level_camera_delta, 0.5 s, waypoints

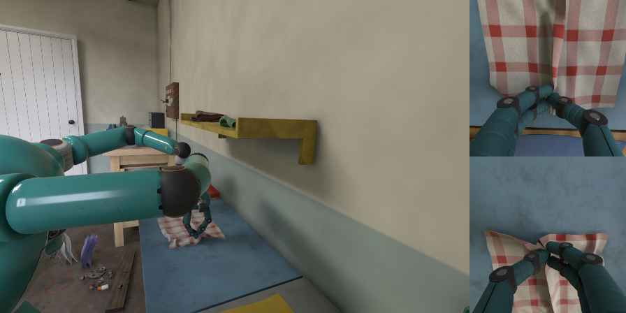R -111 395 704, 1 100 0, -91 1 -41, 0, tips 0 -8 146, 12 6 147, -12 5 147. L -212 394 936, 1 100 -1, -92 0 -40, 0, tips 0 8 145, 12 -2 147, -12 -4 146. Base. Camera 427, 1 18 98, 100 -4 0

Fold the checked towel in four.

R500484500500500500500t500514493i500489495m500489495 L500484500500499500501t500486494i500511494m500509496 B500500500
